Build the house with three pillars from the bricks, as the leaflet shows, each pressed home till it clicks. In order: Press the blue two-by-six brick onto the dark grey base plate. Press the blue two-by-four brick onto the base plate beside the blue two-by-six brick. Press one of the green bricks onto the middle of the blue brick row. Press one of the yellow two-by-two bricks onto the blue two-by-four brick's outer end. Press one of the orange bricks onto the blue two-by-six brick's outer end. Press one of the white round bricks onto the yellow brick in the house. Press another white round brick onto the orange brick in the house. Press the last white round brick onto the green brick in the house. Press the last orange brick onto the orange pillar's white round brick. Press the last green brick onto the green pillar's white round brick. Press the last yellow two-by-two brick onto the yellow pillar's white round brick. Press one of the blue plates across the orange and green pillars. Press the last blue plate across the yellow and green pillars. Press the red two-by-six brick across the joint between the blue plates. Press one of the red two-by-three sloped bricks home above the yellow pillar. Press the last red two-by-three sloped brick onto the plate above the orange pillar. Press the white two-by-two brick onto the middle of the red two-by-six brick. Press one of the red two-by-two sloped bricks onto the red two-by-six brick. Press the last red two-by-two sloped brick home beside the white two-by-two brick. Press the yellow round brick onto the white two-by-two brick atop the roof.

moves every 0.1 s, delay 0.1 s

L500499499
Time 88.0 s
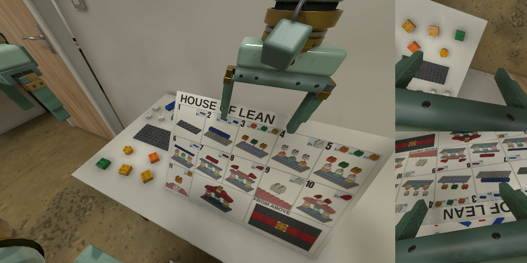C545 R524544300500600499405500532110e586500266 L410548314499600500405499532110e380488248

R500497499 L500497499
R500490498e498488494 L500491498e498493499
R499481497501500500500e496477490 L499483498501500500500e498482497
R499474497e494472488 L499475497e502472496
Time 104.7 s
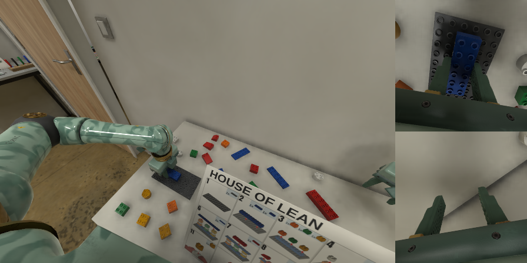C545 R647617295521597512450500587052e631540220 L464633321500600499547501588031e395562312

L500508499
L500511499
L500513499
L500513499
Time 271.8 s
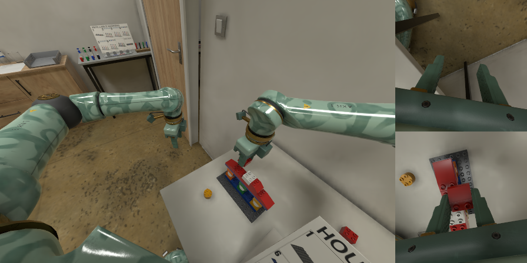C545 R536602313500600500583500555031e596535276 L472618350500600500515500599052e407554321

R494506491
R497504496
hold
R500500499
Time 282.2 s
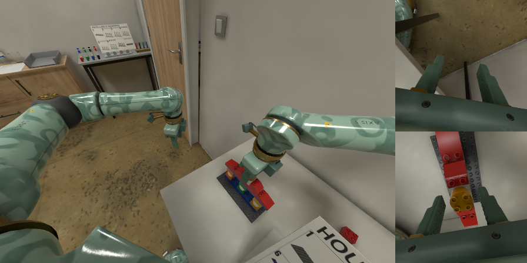C545 R539604303500600500584500554052e603534271 L472618350500600500515500599052e407554321

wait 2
R501491498500500500528
R503482495
R508474489
R514471482
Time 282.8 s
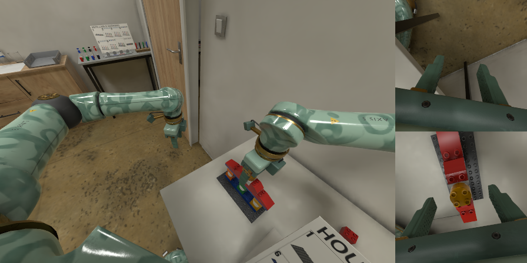C545 R540600302500600500584500554080e604532270 L472618350500600500515500599052e407554321

R520470474
R523472469499500500500
R523476468
R522481471
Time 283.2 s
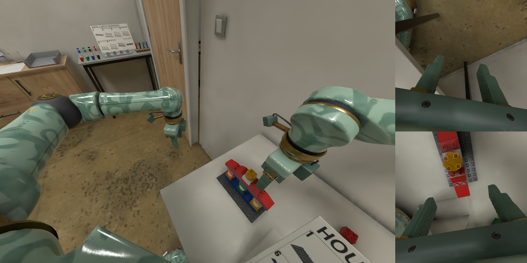C545 R547588292500600501584500554080e612525260 L472618350500600500515500599052e407554321

R517486477
R513490483
R507495490
R502498496
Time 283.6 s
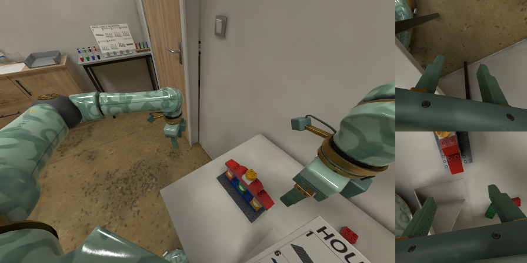C545 R555582282500600501584500554080e619523248 L472618350500600500515500599052e407554321

hold
hold
hold
hold
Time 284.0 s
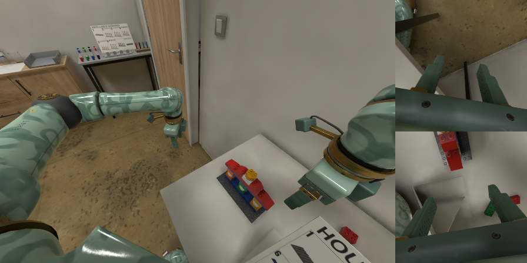C545 R556581281500600500584500554080e620523248 L472618350500600500515500599052e407554321

hold
hold
hold
hold
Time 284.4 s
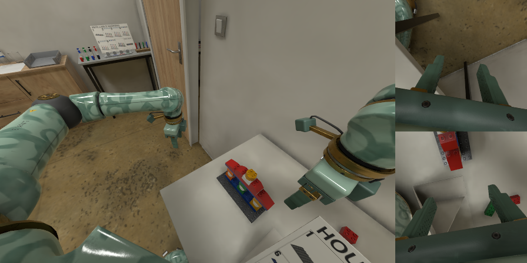C545 R556581281500600500584500554080e619523248 L472618350500600500515500599052e407554321

hold
hold
hold
hold
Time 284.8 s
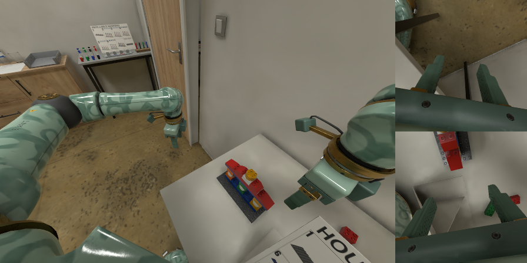C545 R556581281500600500584500554080e619523248 L472618350500600500515500599052e407554321

done
